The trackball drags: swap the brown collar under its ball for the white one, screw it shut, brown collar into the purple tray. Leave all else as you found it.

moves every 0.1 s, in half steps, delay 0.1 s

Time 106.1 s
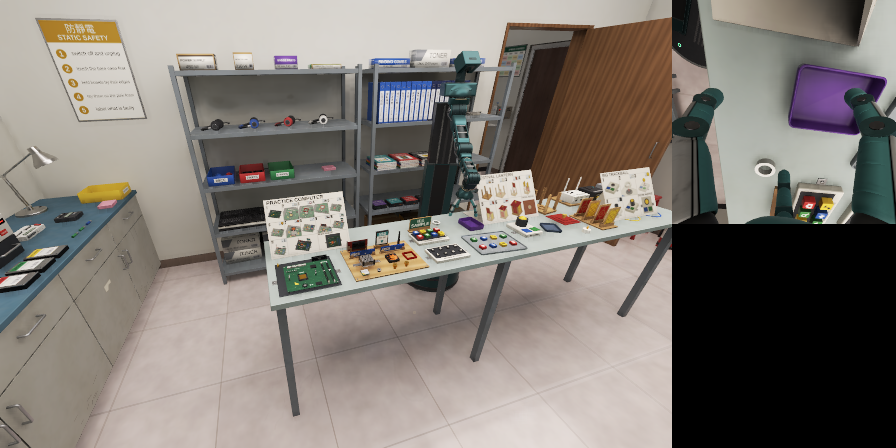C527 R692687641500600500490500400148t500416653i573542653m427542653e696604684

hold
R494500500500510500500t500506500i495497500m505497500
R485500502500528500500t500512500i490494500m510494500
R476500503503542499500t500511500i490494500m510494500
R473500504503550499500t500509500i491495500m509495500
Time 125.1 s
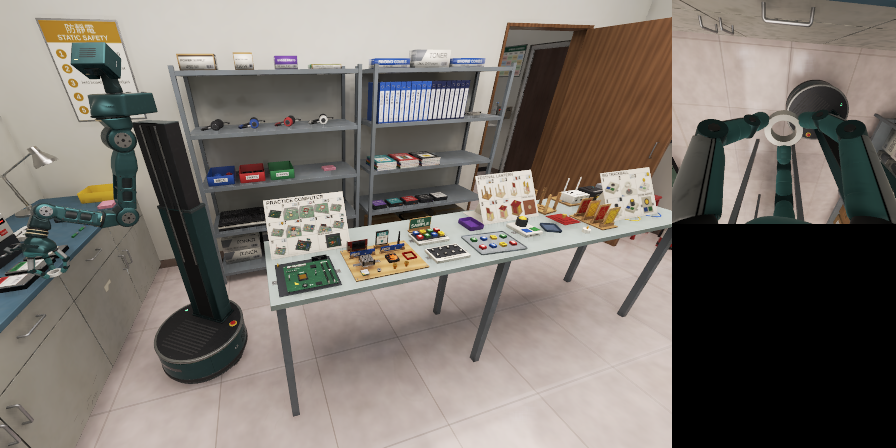C527 R217671475500600500515500599040t500471652i524514652m476514652e257640540

R500498504i489491495m511491495 B529501525
Ri489491495m511491495 B523501520
Ri489491495m511491495 B516501513
Ri489491495m511491495 B509501508
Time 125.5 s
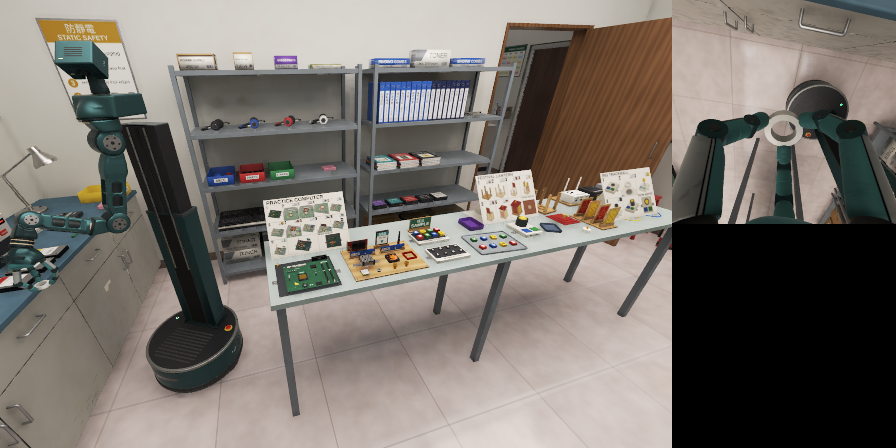C527 R221671458500600500507500600040t500471652i524514652m476514652e256640526

Ri489491495m511491495
R499498504i489491495m511491495
Ri489491495m511491495
Ri489491495m511491495
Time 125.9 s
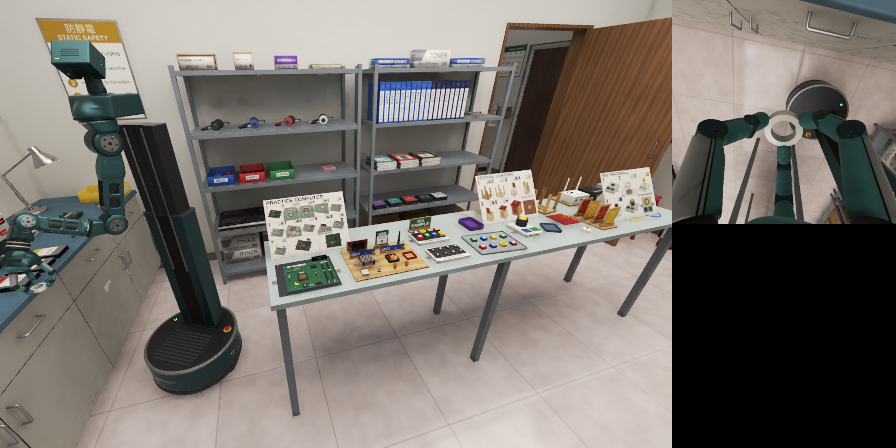C527 R221671456500600500506500600040t500471652i524514652m476514652e256640523

Ri489491495m511491495
Ri489491495m511491495
Ri489491495m511491495
Ri489491495m511491495
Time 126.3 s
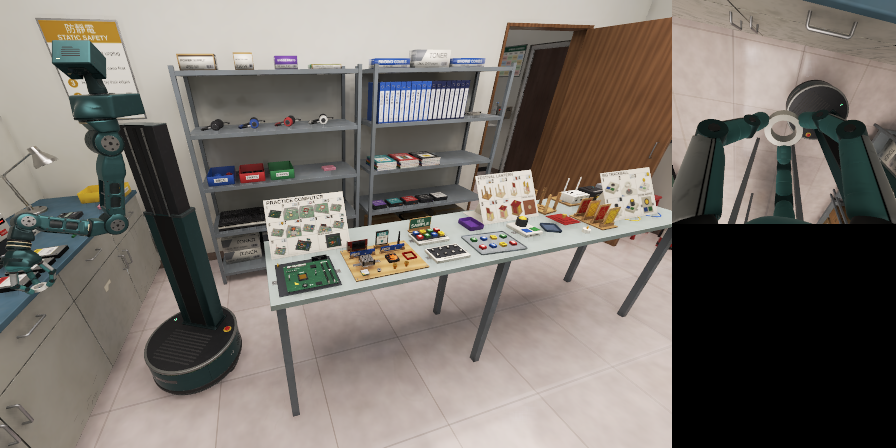C527 R222671456500600500506500600040t500471652i524514652m476514652e256640523

Ri489491495m511491495
Ri489491495m511491495
Ri489491495m511491495 B500500500
Ri489491495m511491495 B502500501
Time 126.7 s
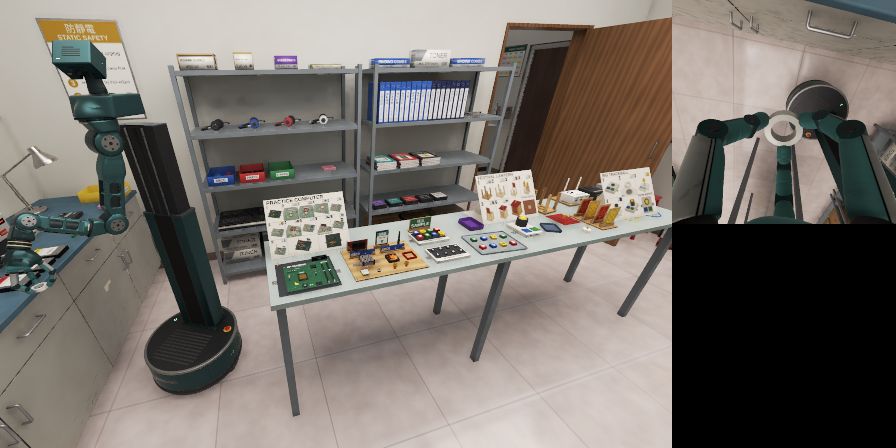C527 R222671456500600500506500600040t500471652i524514652m476514652e256640523

Ri489491495m511491495 B505500505
Ri489491495m511491495 B510500509
Ri489491495m511491495 B514500512
Ri489491495m511491495 B519500514
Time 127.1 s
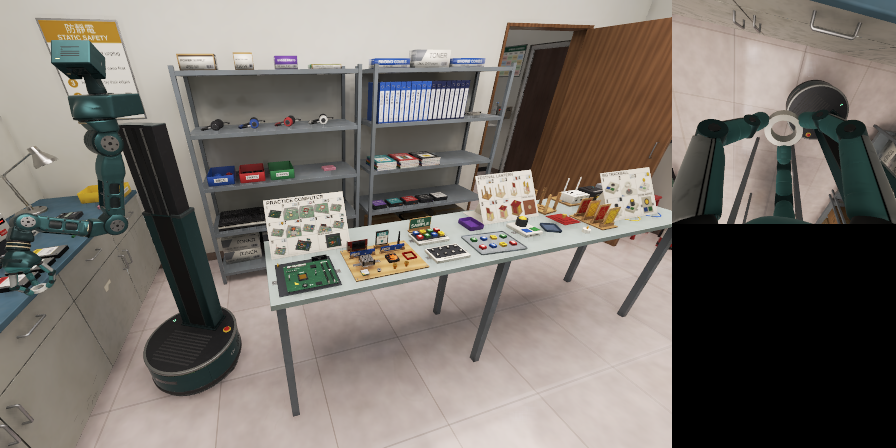C527 R224670453500600500504500600040t500471652i524514652m476514652e256640521

Ri489491495m511491495 B524500518
Ri489491495m511491495 B528500522
Ri489491495m511491495 B532500526
Ri489491495m511491495 B536501530
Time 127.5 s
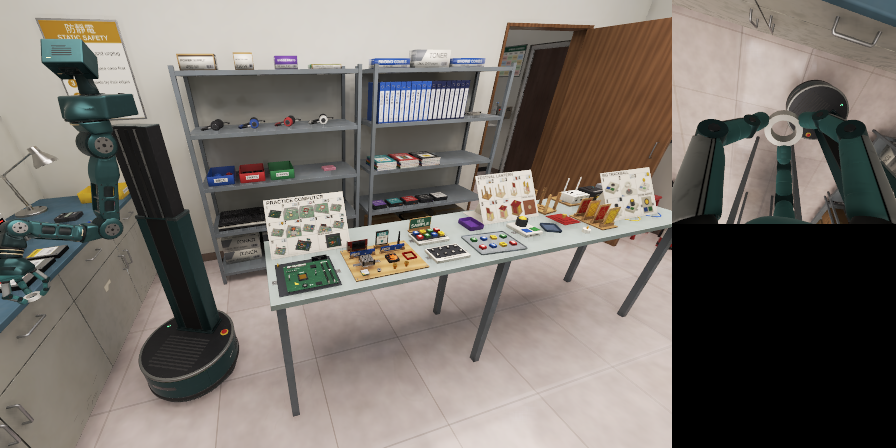C527 R229670441500600500498500600040t500471652i524514652m476514652e257640511

R502500499i489491495m511491495 B540501535
Ri489491495m511491495 B544501538
Ri489491495m511491495 B548501541
Ri489491495m511491495 B551502547
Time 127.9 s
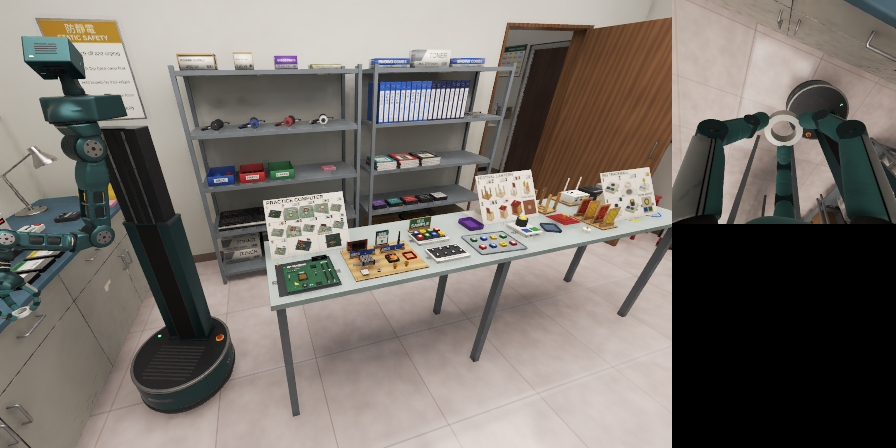C527 R239670420500600500487500599040t500471652i524514652m476514652e260640493

Ri489491495m511491495 B554502551
Ri489491495m511491495 B557502554
Ri489491495m511491495 B561503556
Ri489491495m511491495 B564503560
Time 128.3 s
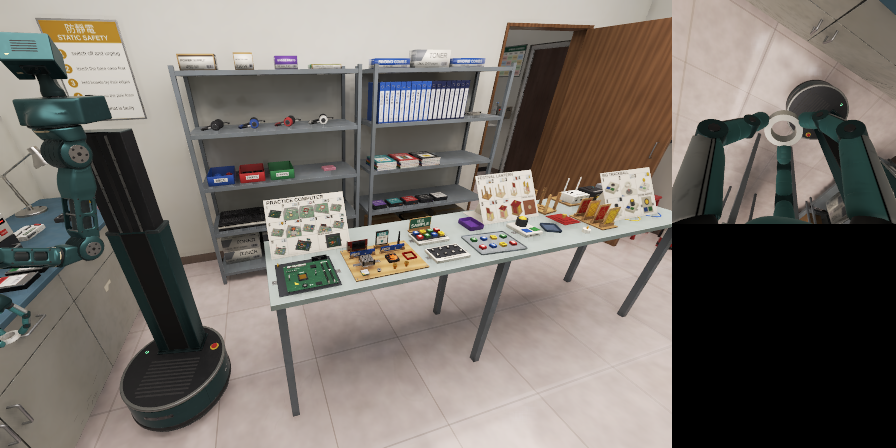C527 R254671398500600500475500597040t500471652i524514652m476514652e267640469

Ri489491495m511491495 B566503562
Ri489491495m511491495 B568504564
R503500500i489491495m511491495 B570504567
Ri489491495m511491495 B572505567
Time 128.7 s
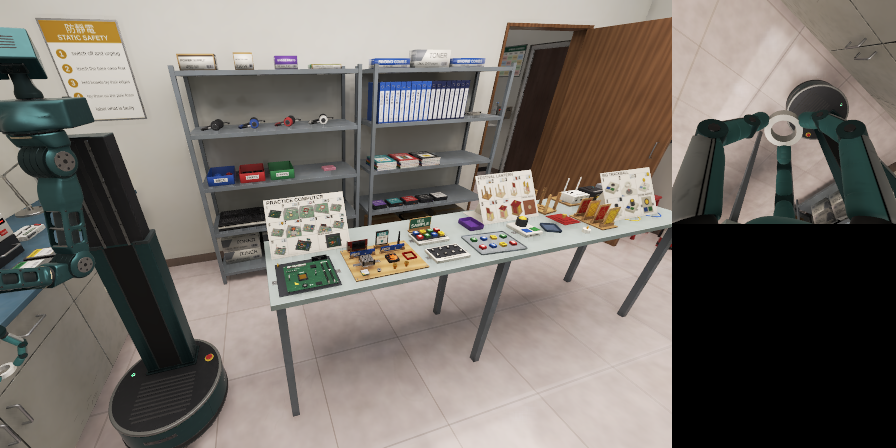C527 R283671367500600500456500590040t500471652i524514652m476514652e279640442

Ri489491495m511491495 B573505568
Ri489491495m511491495 B575505569
Rt500511496i489491495m511491495 B577505569
Ri489491495m511491495 B577505571
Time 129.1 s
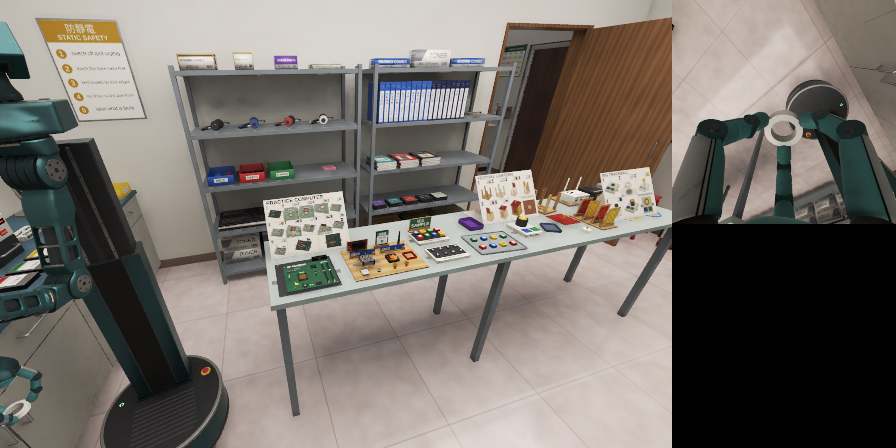C527 R318671342500600500439500579040t500471652i524514652m476514652e299640415

Ri489491495m511491495 B577506572
Ri489491495m511491495 B577506572
Rt500510496i489491495m511491495 B577506571
Ri489491495m511491495 B577505569
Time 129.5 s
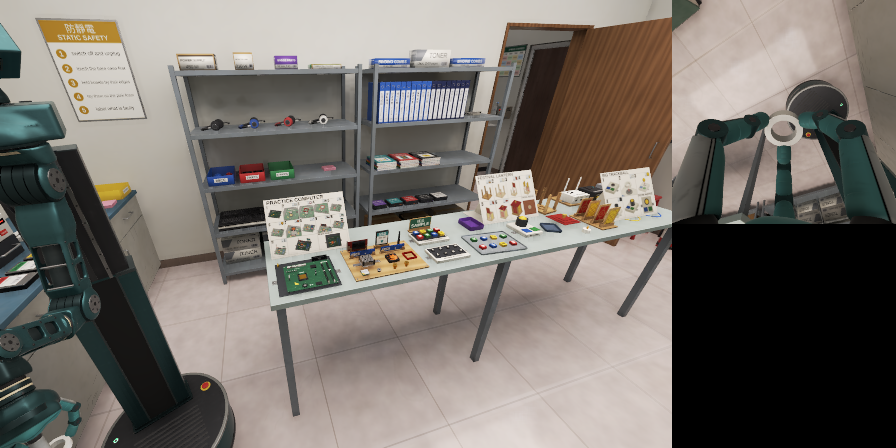C527 R355671326500600500425500566040t500471652i524514652m475514652e326640392

Ri489491495m511491495 B576505569
Ri489491495m511491495 B576505569
Ri489491495m511491495 B574506569
Ri489491495m511491495 B573505567
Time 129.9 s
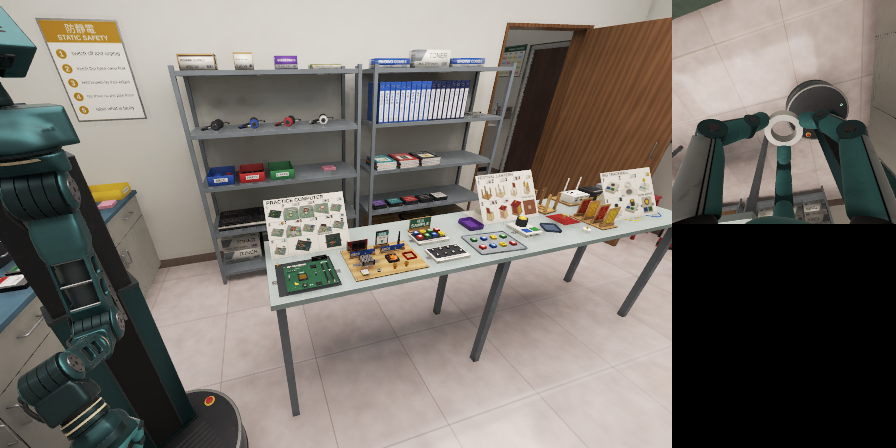C527 R404671315500600500411500546040t500471651i524514652m475514652e357640375

Ri489491495m511491495 B571505563
Ri489491495m511491495 B570505561
Ri489491495m511491495 B568504560
Ri489491495m511491495 B565504557
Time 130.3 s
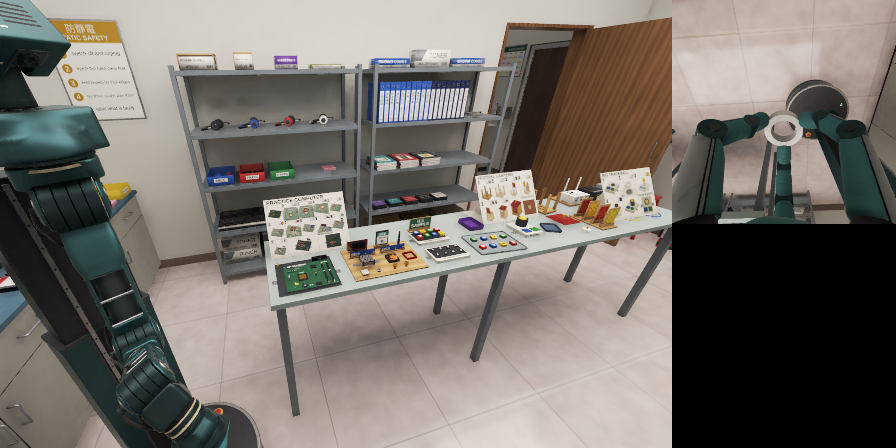C527 R447671317500600500404500528040t500471651i524514652m475514652e388640365

Ri489491495m511491495 B562504555
Ri489491495m511491495 B560503553
Ri489491495m511491495 B557503547
Ri489491495m511491495 B553503546
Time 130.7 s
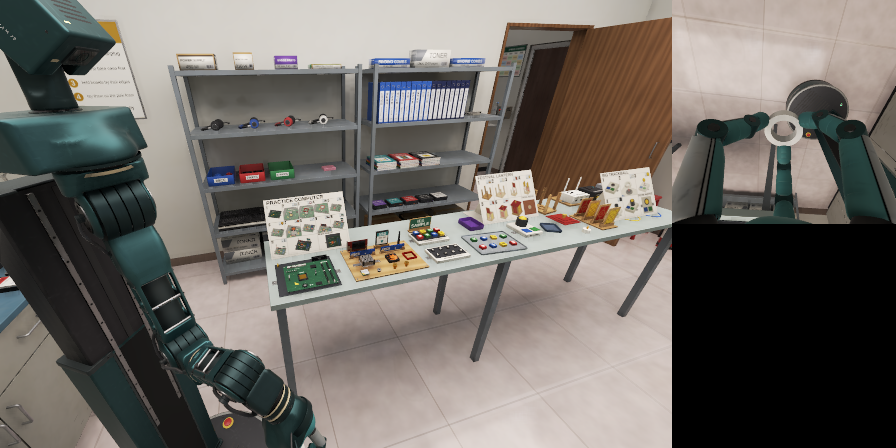C527 R483671324500600500401500510040t500471651i524514652m475514652e417640362

Ri489491495m511491495 B550502543
Ri489491495m511491495 B546502538
R498498500i489491495m511491495 B543501535
Ri489491495m511491495 B539501533
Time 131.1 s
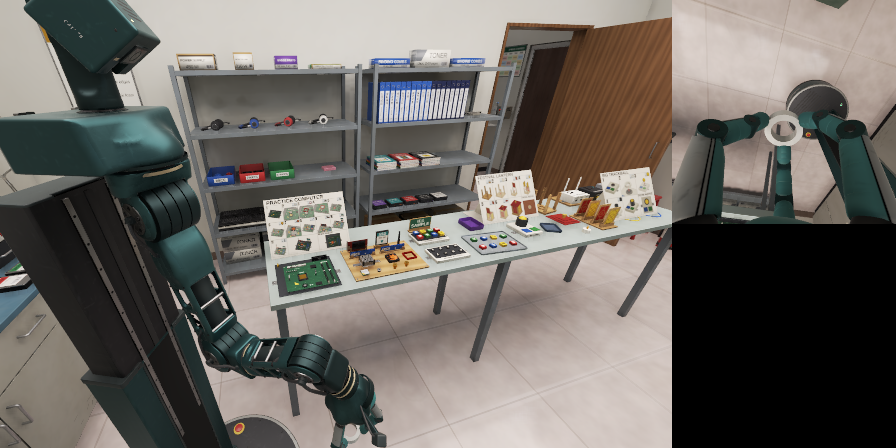C527 R511671335500600500400500496040t500471651i524514652m475514652e441640363

Ri489491495m511491495 B535501529
Ri489491495m511491495 B530501526
Ri489491495m511491495 B526501521
Ri489491495m511491495 B522500517
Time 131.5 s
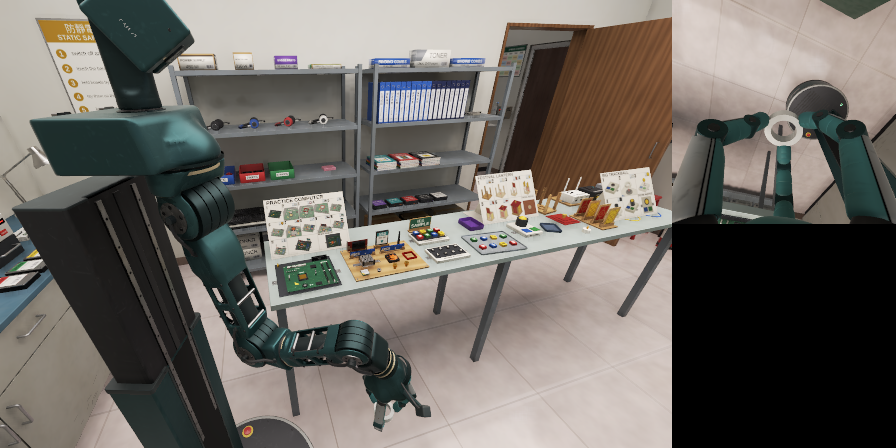C527 R528671344500600500401500487040t500471651i524514652m475514652e457640365

R496498498i489491495m511491495 B518500513
Ri489491495m511491495 B513500511
Ri489491495m511491495 B509500509
Ri489491495m511491495
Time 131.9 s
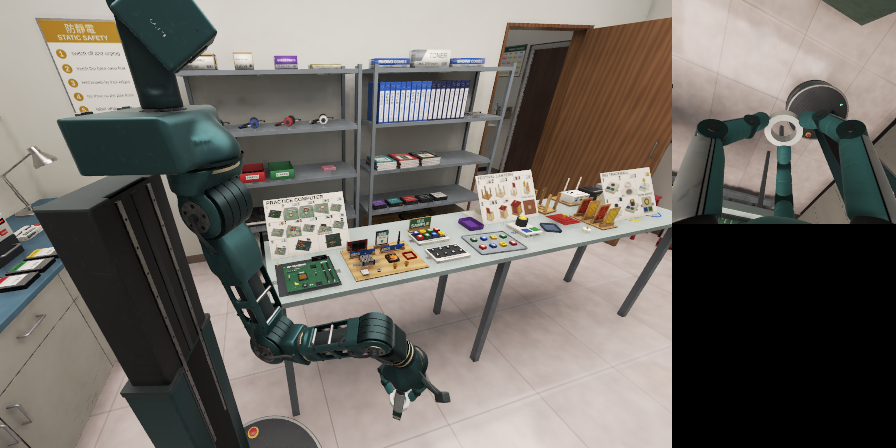C527 R539671350500600500402500482040t500471651i524514652m475514652e465640367

Ri489491495m511491495 B502500503
Ri489491495m511491495 B505500502
Ri489491495m511491495 B510500502
Ri489491495m511491495 B516500501
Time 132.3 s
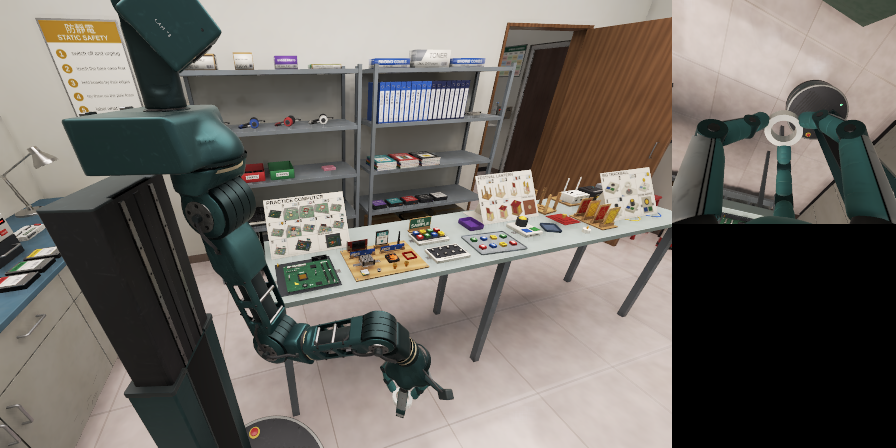C527 R540670351500600500402500481040t500471651i524514652m475514652e467640367

Ri489491495m511491495 B521500500
Ri489491495m511491495 B526500499
Ri489491495m511491495 B530500497
Ri489491495m511491495 B534500497
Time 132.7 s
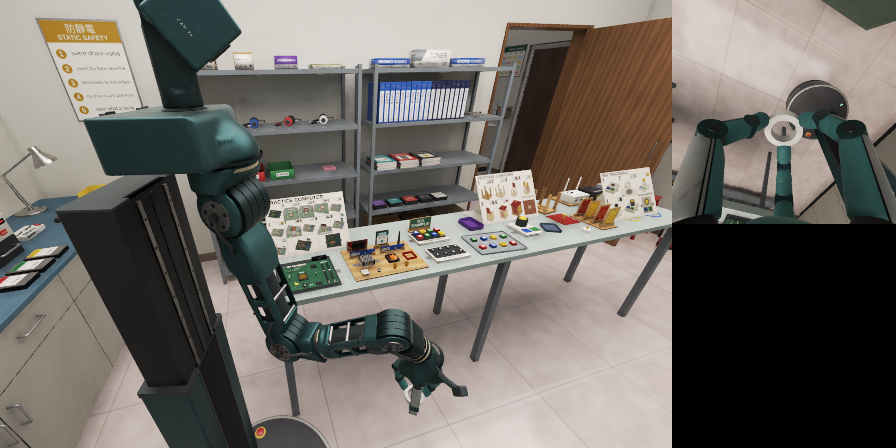C527 R549670352500600500402500480040t500471651i524514652m475514652e475640368

Ri489491495m511491495 B539500498
Ri489491495m511491495 B543500499
Ri489491495m511491495 B548500499
Ri489491495m511491495 B552499499
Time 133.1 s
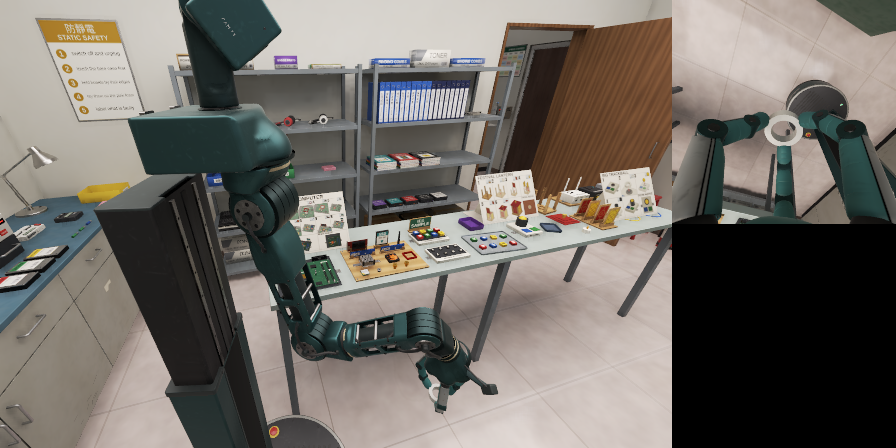C527 R565670353500600500402500480040t500471651i524514652m475514652e491640369

Ri489491495m511491495 B556499499
Ri489491495m511491495 B558499500
Ri489491495m511491495 B561500502
Ri489491495m511491495 B565500503
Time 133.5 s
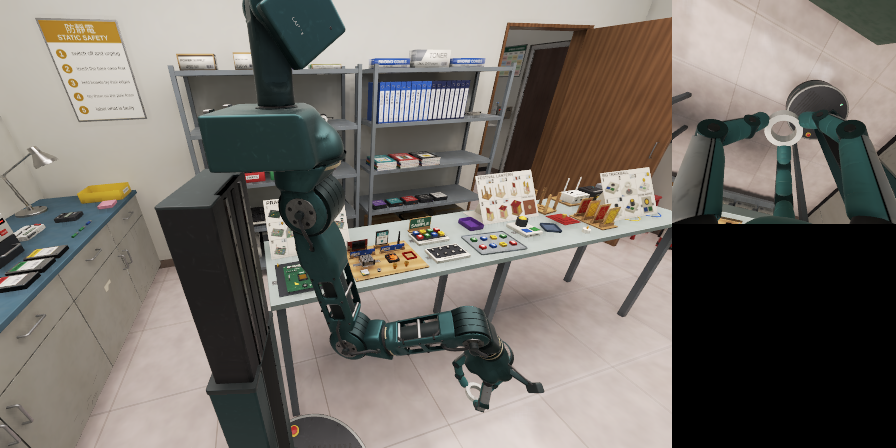C527 R588670353500600500402500481040t500471651i524514652m475514652e514640369

Ri489491495m511491495 B568500502
Ri489491495m511491495 B570499501
Ri489491495m511491495 B571500502
Ri489491495m511491495 B573500503
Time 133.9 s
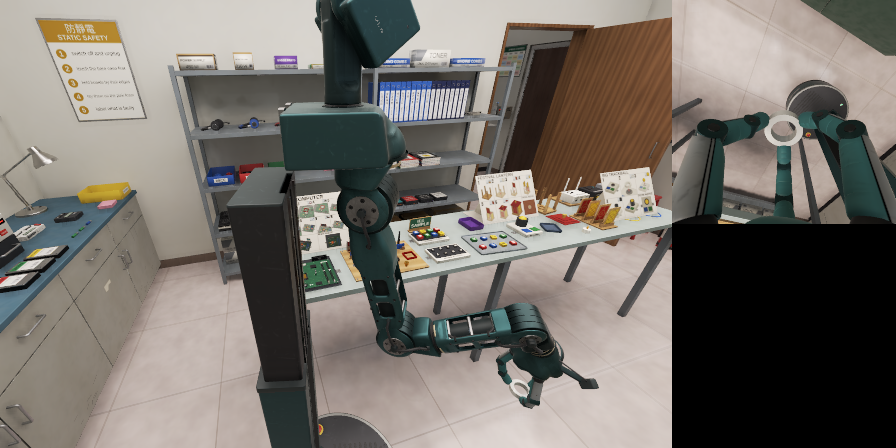C527 R613670355500600500402500480040t500471651i524514652m475514652e543640371

Ri489491495m511491495 B575500503
Ri489491495m511491495 B577500501
Ri489491495m511491495 B577500502
Ri489491495m511491495 B577500503
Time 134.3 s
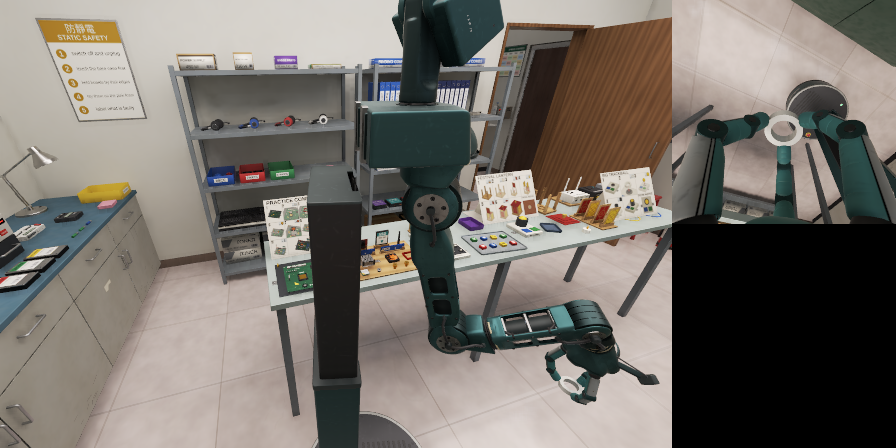C527 R648670357500600500402500480040t500471651i524514652m475514652e574640373

Ri489491495m511491495 B577500503
Ri489491495m511491495 B578500503
Rt500510497i489491495m511491495 B577500502
Ri489491495m511491495 B576500502
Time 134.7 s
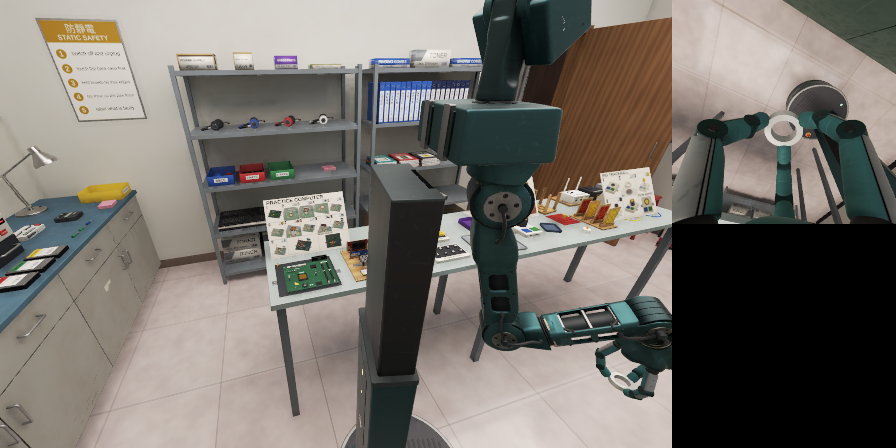C527 R681670360500600500402500479040t500471651i524514652m475514652e607640374

Ri489491495m511491495 B574500502
Ri489491495m511491495 B573500502
Ri489491495m511491495 B571500502
Ri489491495m511491495 B570500502
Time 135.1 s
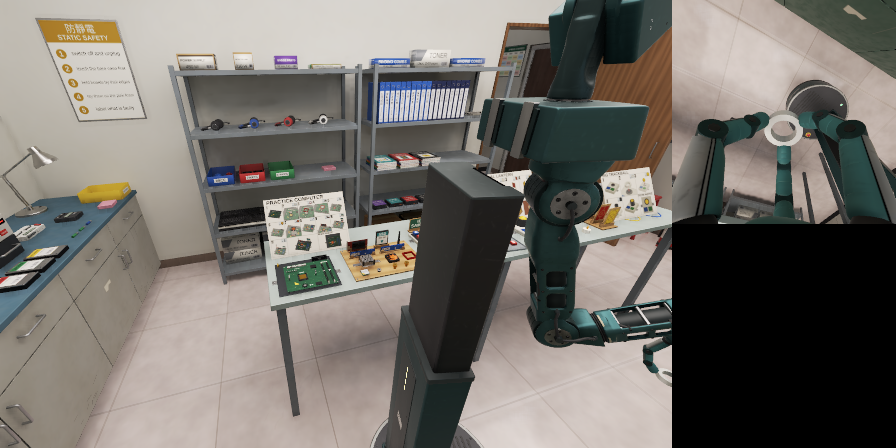C527 R713671362500600500402500478040t500471652i524514652m476514652e638640376

Ri489491495m511491495 B567500502
Ri489491495m511491495 B564500502
Ri489491495m511491495 B561500502
Ri489491495m511491495 B558500502
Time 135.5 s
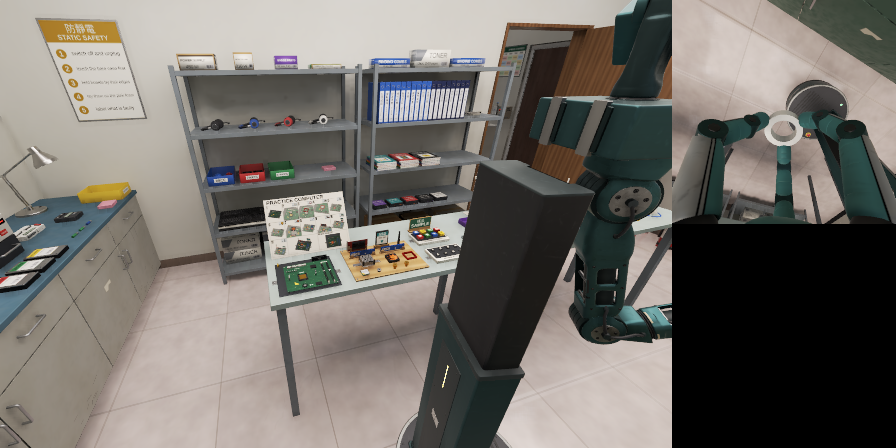C527 R738671364500600500402500478040t500471652i524514652m476514652e667640378

Ri489491495m511491495 B554500501
Ri489491495m511491495 B550500501
Ri489491495m511490495 B547500501
Ri489491495m511490495 B543500501
